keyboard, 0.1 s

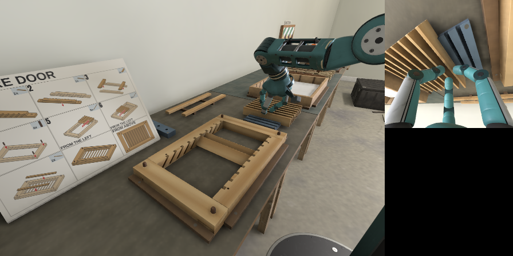R 294 300 697, -4 93 36, -99 -9 13, 21, tips 0 -18 152, 16 9 152, -16 9 153. Base. Camera 357, -1 48 88, 100 2 0

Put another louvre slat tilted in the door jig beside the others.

> f4
